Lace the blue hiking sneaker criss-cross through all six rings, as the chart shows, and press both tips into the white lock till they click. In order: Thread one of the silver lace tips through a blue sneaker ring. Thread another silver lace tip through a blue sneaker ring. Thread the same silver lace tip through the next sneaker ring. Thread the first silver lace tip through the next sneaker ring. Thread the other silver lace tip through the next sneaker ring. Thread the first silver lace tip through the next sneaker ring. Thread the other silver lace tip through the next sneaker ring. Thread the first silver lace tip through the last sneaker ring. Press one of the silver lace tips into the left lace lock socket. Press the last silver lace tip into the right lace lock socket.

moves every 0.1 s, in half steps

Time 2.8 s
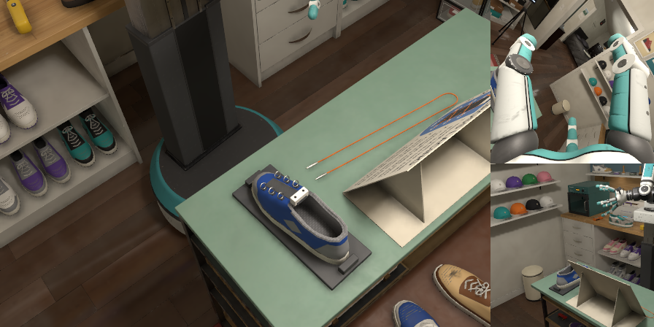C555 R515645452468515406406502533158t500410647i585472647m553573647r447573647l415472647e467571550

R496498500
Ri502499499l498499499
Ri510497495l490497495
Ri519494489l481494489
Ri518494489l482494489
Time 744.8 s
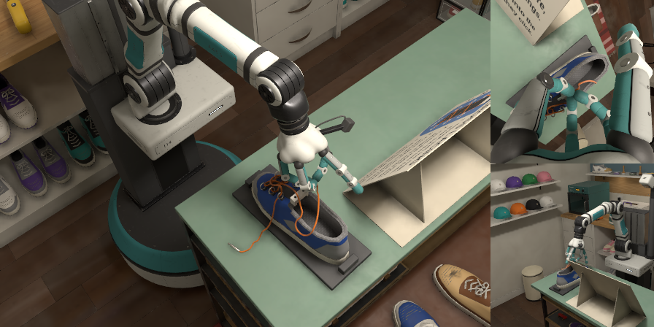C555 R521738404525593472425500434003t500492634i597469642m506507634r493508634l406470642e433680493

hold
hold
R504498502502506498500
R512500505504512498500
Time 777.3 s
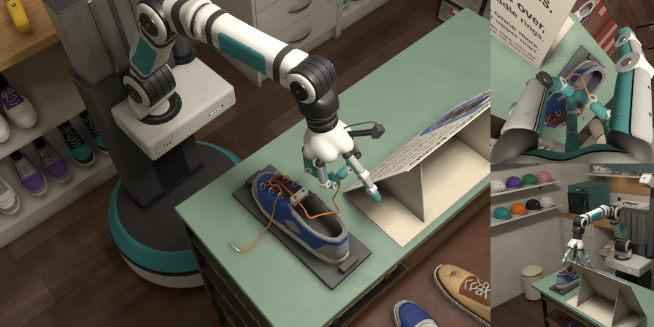C555 R533734402521595476412508453003t500491633i593470643m506506633r494508635l398467639e445685485

R509520528508520498500
R507516526506518500500
R505512518506514500500
R503510512504510498500
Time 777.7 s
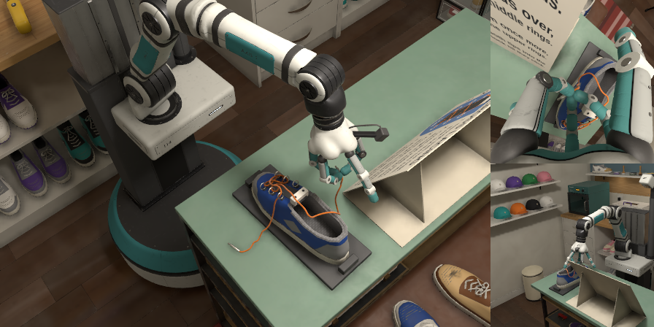C555 R536738408518596478406511467003t500491633i593470643m506506633r494508635l398467639e446685486

R500504506
hold
hold
hold
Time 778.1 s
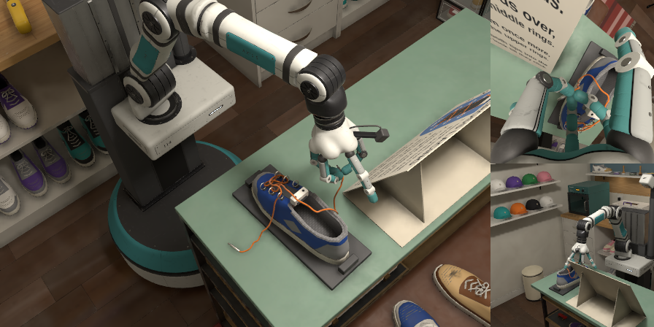C555 R536739409519596479405512470003t500491633i593470643m506506633r494508635l398467639e445685486

hold
hold
hold
hold
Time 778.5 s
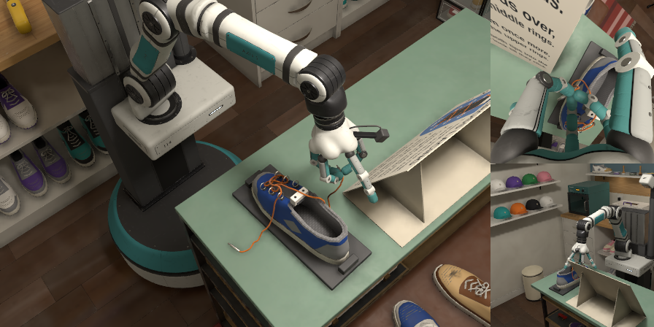C555 R536739409519596479405512470003t500491633i593470643m506506633r494508635l398467639e445685486

hold
hold
hold
hold
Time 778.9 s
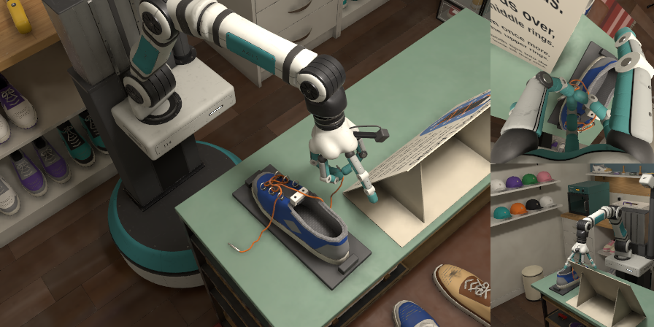C555 R536739409519596479405512470003t500491633i593470643m506506633r494508635l398467639e445685486

hold
hold
hold
hold
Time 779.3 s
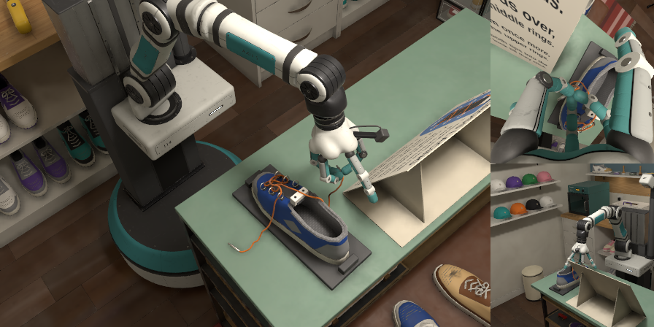C555 R536739409519596479405512470003t500491633i593470643m506506633r494508635l398467639e445685486

hold
hold
hold
hold
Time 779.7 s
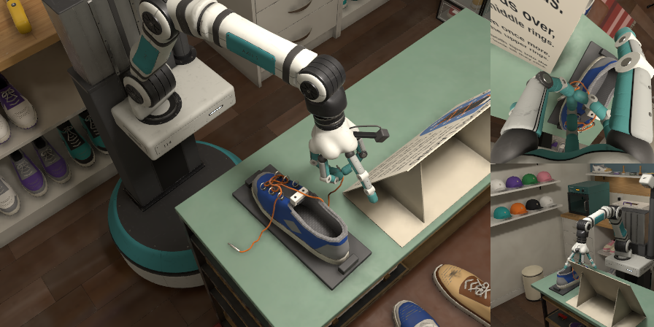C555 R536739409519596479405512470003t500491633i593470643m506506633r494508635l398467639e445685486

hold
hold
hold
R496488496498498500500
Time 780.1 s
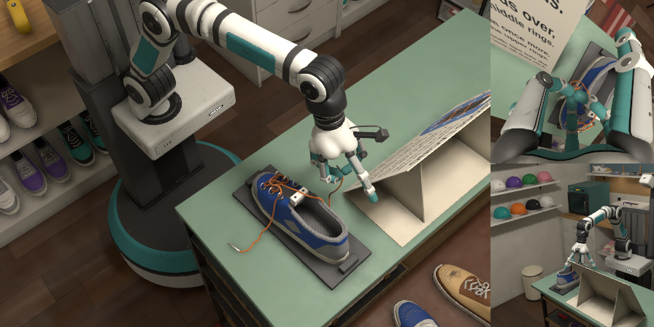C555 R536739409519596479405512470003t500491633i593470643m506506633r494508635l398467639e445685486

R494476492496492500500
R491460486492486498500
R491446480488480499500
R491440478486478499500
